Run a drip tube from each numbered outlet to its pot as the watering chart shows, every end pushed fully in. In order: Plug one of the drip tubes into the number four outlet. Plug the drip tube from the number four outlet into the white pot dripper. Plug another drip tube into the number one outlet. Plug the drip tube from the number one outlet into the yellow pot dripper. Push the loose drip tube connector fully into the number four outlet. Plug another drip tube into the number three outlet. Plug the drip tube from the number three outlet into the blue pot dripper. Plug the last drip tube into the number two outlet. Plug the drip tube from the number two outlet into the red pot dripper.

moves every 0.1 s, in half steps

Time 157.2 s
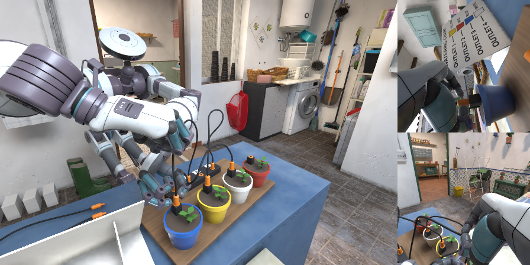C523 R487550343532585542592482466000t523548635i528564636m509555579e355520394 L489583340568540438562515577011t524464634i526419635m509446591e490562505

L475482523
L457472539e529482525
Ri505479485 L442466553t500502500i500498500e535462527
Rt503516489i503487489m500500503 L431464561t499505500i499496500e535466530
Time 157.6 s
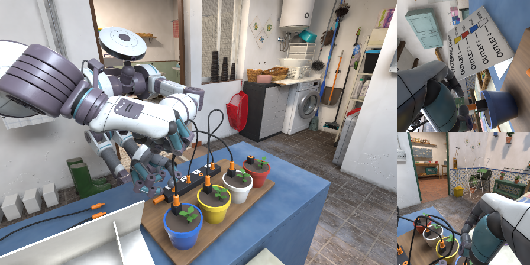C523 R488550343532585542592482466000t523548635i528564636m509555579e355520394 L483579345568540438562515577010t524463633i526420635m509445593e495559509

R499500501t502501495i500502496m500500507e494508497 L425468567e530482526
R499500501t501490499i498513499m500497510 L424472569t500503500e525490523
Rt501488500i498515501m500499510 L424474569i500499500e520486519
Ri498512502m500499505 L427474566e517462516
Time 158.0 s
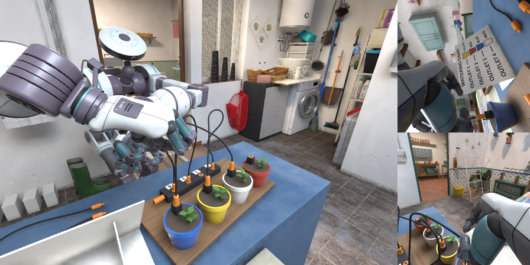C523 R487550343532585542592482466003t524541633i527576635m509553589e355521393 L466572361568540438562515577017t524468633i525416635m509445593e500556514

R500496500t500496500i500504500m500501504 L432474560e512452511
R496482493 L449478545e506460505
R488464483i500499500e504500501 L465484531
R475442471e506494503 L483490515
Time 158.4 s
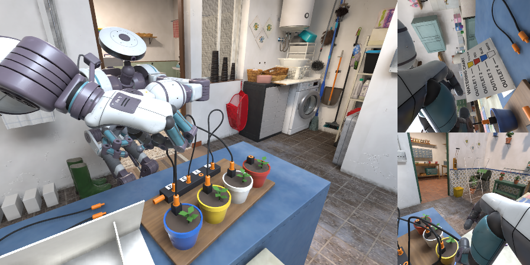C523 R486547342533585542592481466010t524537633i526580635m509554593e356520393 L455567370568540438562515577017t524468633i525416635m509445593e502549516

R462432464e504480507
R438446466499504501500e472480506
R414478474494508503500
R396516482492514506500
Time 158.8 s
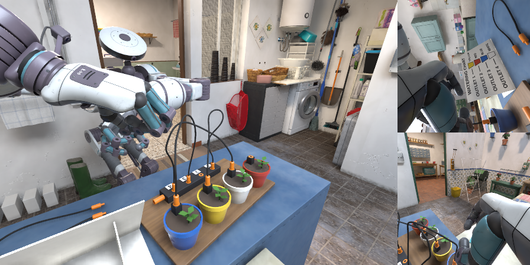C523 R475537336533586540592482464010t524537633i526579635m509554593e350518394 L455567371568540438562515577017t524468633i525416635m509445593e502548516

R392536489492516509500
R397548493490520510500
R399548496489522512500
R401548497489522514500
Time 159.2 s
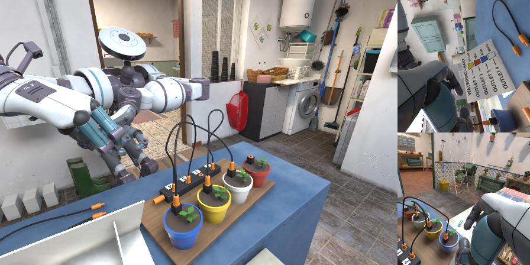C523 R456544334532589531588484455010t524537633i526579635m509554593e326522396 L454567371568540438562515577017t524468633i525416635m509445593e502548516

R400546499489524514500
R399548496489524514500
R399548496489526517500
R401548494491526519500
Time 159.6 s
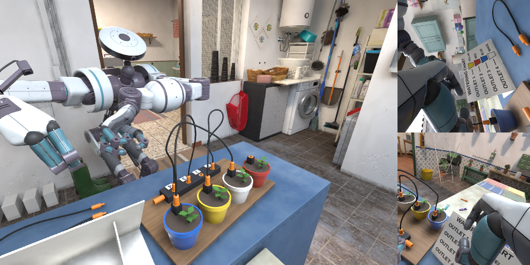C523 R433556332527595517579489439010t524537633i526579635m509554593e307532401 L454567371568540438562515577017t524468633i525416635m509445593e502548516

R402548496491528519500
R401550494491528519500
R402552496492528520500
R406558494495526520500
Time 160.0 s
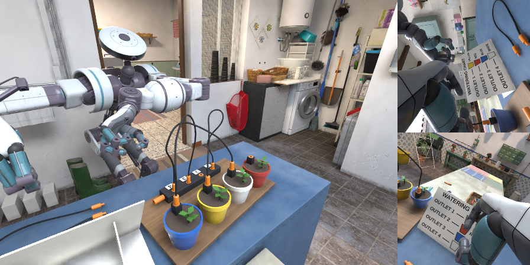C523 R416564331519598508568492427010t524537633i526579635m509554593e294548406 L455567371568540438562515577017t524468633i525416635m509445593e502548516

R414566495495524520500
R422580495496524518500
R433590495496522518500
R448600497498520517500
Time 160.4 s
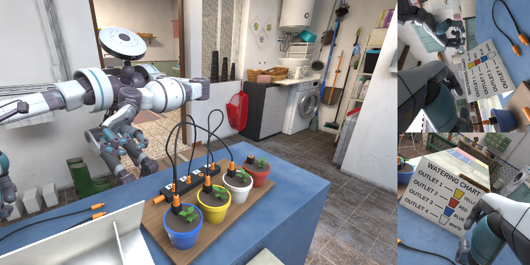C523 R397581330508600502553497416010t524537633i526579635m509554593e287562411 L455567371568540438562515577017t524468633i525416635m509445593e502548516

R462604497498518514500
R476604499499512510500
R487598499499508507500
R494578500e488508510
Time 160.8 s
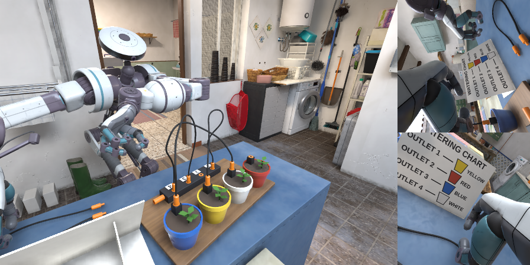C523 R391601330501600500545500411010t524537633i526579635m509554593e284569414 L455567371568540438562515577017t524468633i525416635m509445593e502548516

R497556500
R500528500
hold
hold
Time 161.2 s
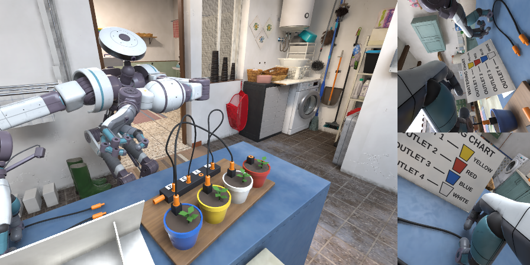C523 R391609330500600500545500411010t524537633i526579635m509554593e283569415 L455567371568540438562515577017t524468633i525416635m509445593e502548516

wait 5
R499502501
R499506501
R500510500
R500512500
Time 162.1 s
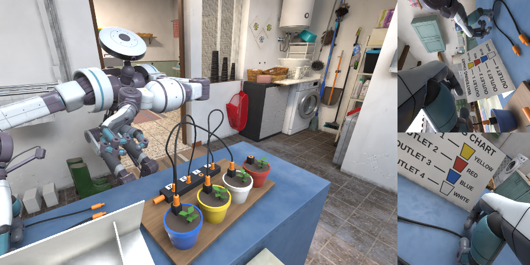C523 R391610330500600500545500411010t524537633i526579635m509554593e283569415 L455567371568540438562515577017t524468633i525416635m509445593e502548516

R500512500
R499512501
R500512500
R500512500
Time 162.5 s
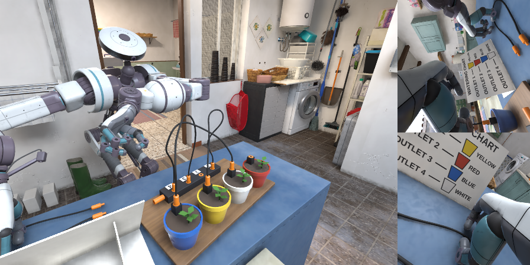C523 R391612330500600500545500411010t524537633i526579635m509554593e282570415 L455567371568540438562515577017t524468633i525416635m509445593e502548516

R500512500
R500512500
R500512500
R500512500
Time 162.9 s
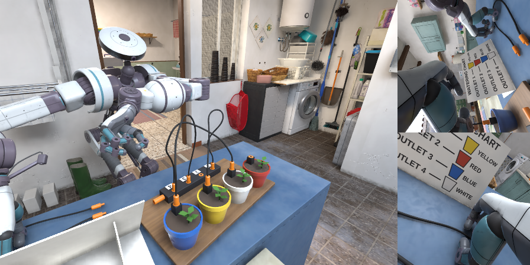C523 R391614330500600499545499411009t524537633i526579634m509554593e282570415 L455566371568540438562515577017t524468633i525416635m509445593e502548516

R500500500
Ri500501501
R500500500i500501501
hold
hold
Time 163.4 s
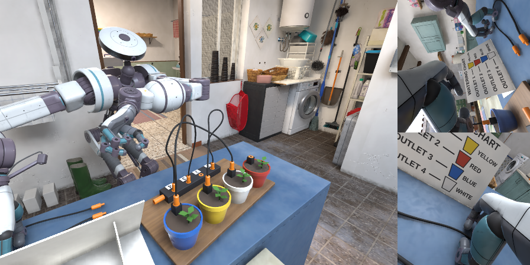C523 R391614330500600500545500411010t524537633i526580635m509554593e282570415 L455567371568540438562515577017t524468633i525416635m509445593e502548516

hold
Rt500502500i500498500
Rt500505500i500495500
hold
Ri501495500
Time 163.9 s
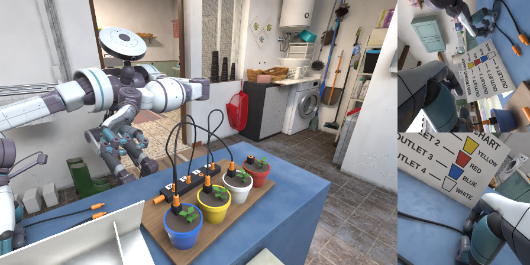C523 R391614330500600500545500411003t524541633i527575635m509554593e282570415 L455567371568540438562515577017t524468633i525416635m509445593e502548516

Rt500502500i501495500
Rt500502500i501495500
Rt500503500i500496500
Rt500504500i500496500
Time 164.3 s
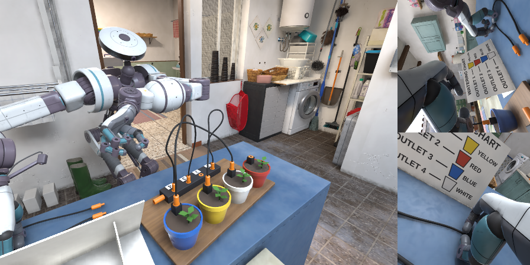C523 R391614330500600500545500411000t524544633i527569635m509554593e282570415 L455567371568540438562515577017t524468633i525416635m509445593e502548516

Rt500504500i500496500
Rt500504500i501496500
Rt500504500i501496500
Rt500504500i501496500
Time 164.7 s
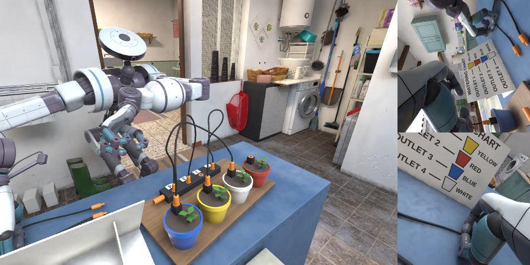C523 R391614330500600500545500411000t524547634i528566636m509554593e282570415 L455567371568540438562515577017t524468633i525416635m509445593e502548516

Rt499505500i500496499
Rt500506497i500494497m500500499
Rt502514491i503486491m500500496
Rt504522486i505480486
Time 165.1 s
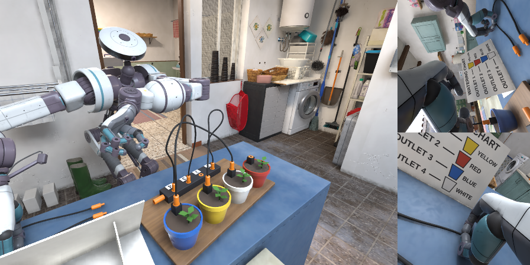C523 R391613330500600500545500411000t524548634i528565636m509554592e282570415 L455567371568540438562515577017t524468633i525416635m509445593e502548516

Rt504523485i505479485m500500496
R500498500m500500496
R500490500m500500496
R500476500m500500496
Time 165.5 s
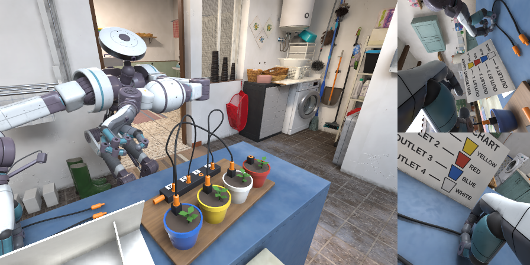C523 R391612330500600500545500411000t524548634i528565636m509554586e282570415 L455567371568540438562515577017t524468633i525416635m509445593e502548516

R500464500m500500496
R500450500m500500496
R501438501m500500496
R503424503m500501497
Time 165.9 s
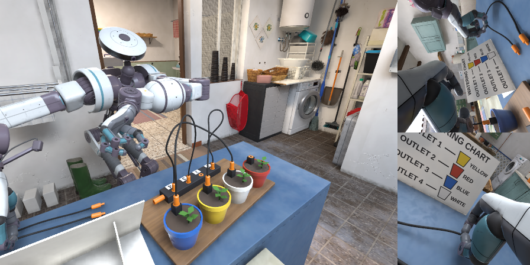C523 R391602330500600500545500411000t524548634i528565636m509555580e283569415 L455567371568540438562515577017t524468633i525416635m509445593e502548516

R503412503m500501498
R503400503
R506388503
R507376504500498500500
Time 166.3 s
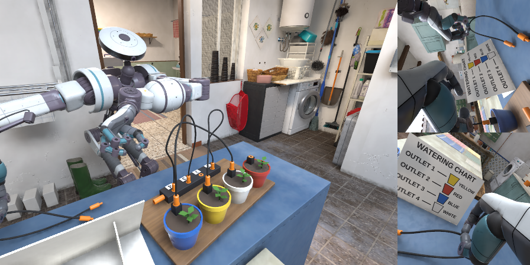C523 R392581331500600499545499411000t524548634i528565636m509555579e286564412 L455567371568540438562515577017t524468633i525416635m509445593e502548516

R509364508
R509358508500498500500
R509358508499496501500
R512358511497496500500
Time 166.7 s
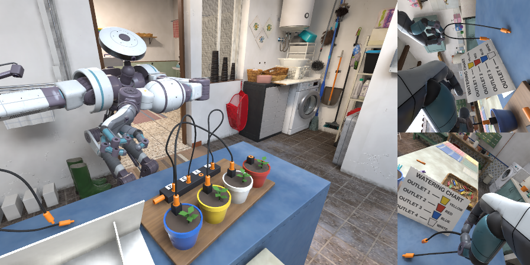C523 R393553332501600499547499412000t524548634i528565636m509555579e291552407 L455567371568540438562515577017t524468633i525416635m509445593e502548516

R515358514499494499500
R520362516499494499500 L502500516
R526368522499492499500 L505500535501504499500
R536378532496492499500e535424492 L509500563504506498500
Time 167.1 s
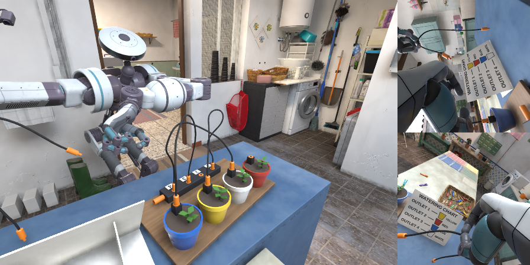C523 R397529335502600498551497414000t524548634i528565636m509555579e297536405 L455567374567540438562515577017t524468633i525416635m509445593e504549519

R542386540496490499500 L512502586506510500500
R552404547496490499500 L513502603507514498500e562478586
R558416552497490497500 L516504611510516498500e562474594
R568430559497490497500 L516500614511518497500e559464603
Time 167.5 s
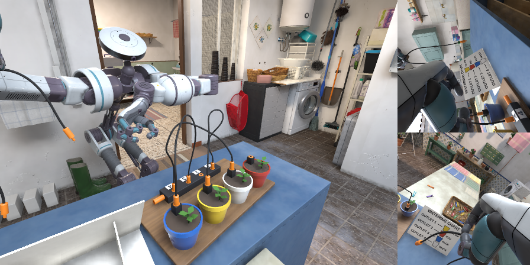C523 R409507345504600495557494418000t524548634i528565636m509555579e304522404 L457567396561542433570510571017t524468633i525416635m509445593e516545534

R575442566496488496500 L516502614511520497500e552466605
R584460574496488496500 L516502614511520497500e550456613
R591474578496488496500 L516506614511518497500e541460611
R599486585497488497500 L514502610510516495500e536460611
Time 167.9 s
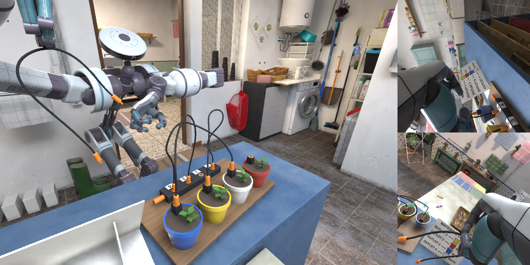C523 R426499360506600492563490423000t524548634i528565636m509555579e311511405 L460568418554545428579503561017t524468633i525416635m509445593e526539556

R603496589497488497500 L514502604508514497500e528464607
R607506593496488496500 L511502585507510498500
R607512593497488494500 L509504563506506500500
R606514592498488496500 L504502534
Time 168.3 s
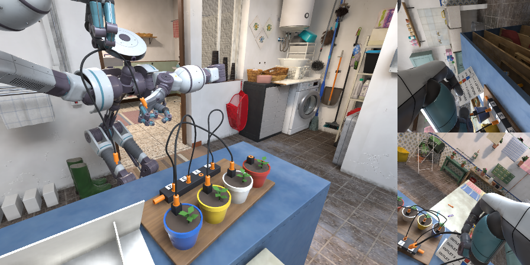C523 R447500379509599490569487429000t524548634i528565636m509555579e320502405 L462568434550546426583500556017t524468633i525416635m509445593e530534573

R606516589498488496500e558460503 L502500513503502500500
R603516586498490496500e561462503 L500500500
R597516581498490496500e561464505
R587512574498492496500e557466507
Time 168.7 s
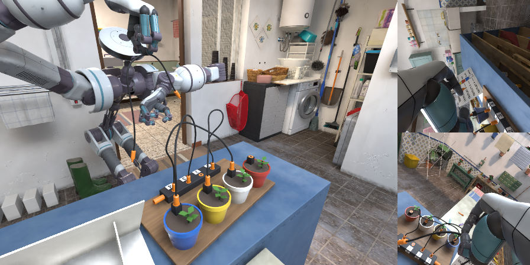C523 R468504395511599489574485434000t524548634i528565636m509555579e332493406 L462568435549547427583500555017t524468633i525416635m509445593e530533575

R577510567498494496500
R565508556498494496500
R557510551
R546508541500496497500
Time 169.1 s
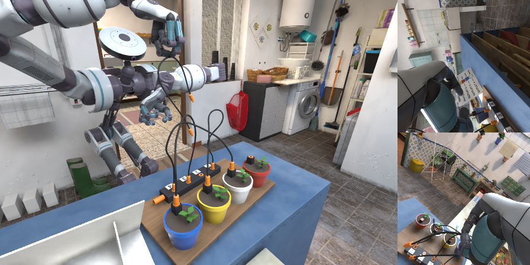C523 R481505407513599489576483437000t524548634i528565636m509555579e343487408 L462568435549547427583500555017t524468633i525416635m509445593e530533575

R539506534
R528504523
R519502515501498499500
R509500508
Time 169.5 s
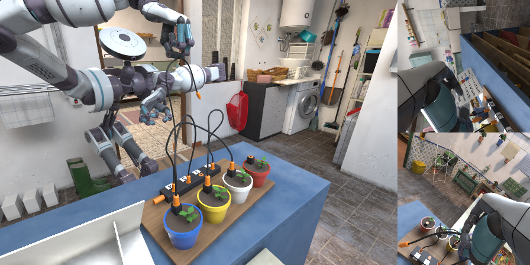C523 R486506411513598489576483438000t524548634i528565636m509555579e348484410 L462568435549547427583500555017t524468633i525416635m509445593e530533575

hold
R501500501 L500500500
hold
hold
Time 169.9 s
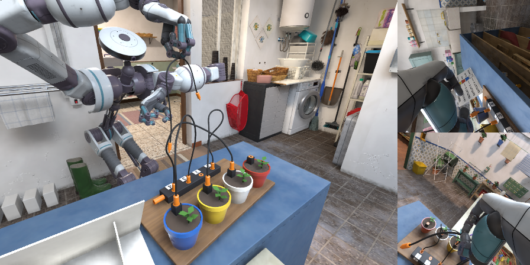C523 R486506412514598489576483438000t524548634i528565636m509555579e348484410 L462568435549547427583500555017t524468633i525416635m509445593e530533575

hold
hold
hold
hold
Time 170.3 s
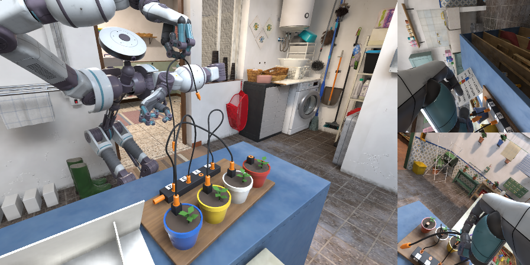C523 R486506412514598489576483438000t524548634i528565636m509555579e348484410 L462568435549547427583500555017t524468633i525416635m509445593e530533575

hold
hold
hold
hold
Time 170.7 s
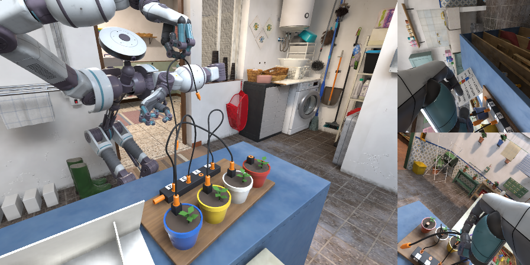C523 R486506412514598489576483438000t524548634i528565636m509555579e348484410 L462568435549547427583500555017t524468633i525416635m509445593e530533575

hold
hold
hold
hold
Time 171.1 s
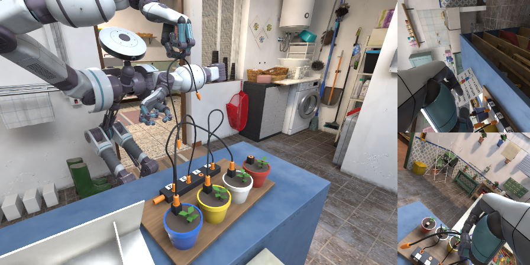C523 R486506412514598489576483438000t524548634i528565636m509555579e348484410 L462568435549547427583500555017t524468633i525416635m509445593e530533575

hold
hold
hold
hold
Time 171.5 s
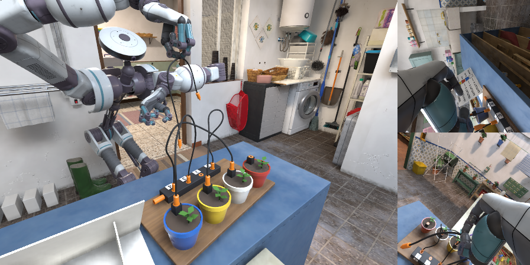C523 R486506412514598489576483438000t524548634i528565636m509555579e348484410 L462568435549547427583500555017t524468633i525416635m509445593e530533575

hold
hold
hold
hold
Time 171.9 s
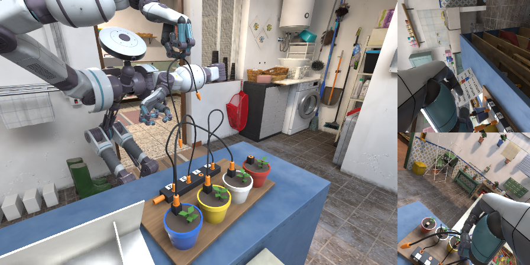C523 R486506412514598489576483438000t524548634i528565636m509555579e348484410 L462568435549547427583500555017t524468633i525416635m509445593e530533575

hold
hold
hold
L515494487500502500500
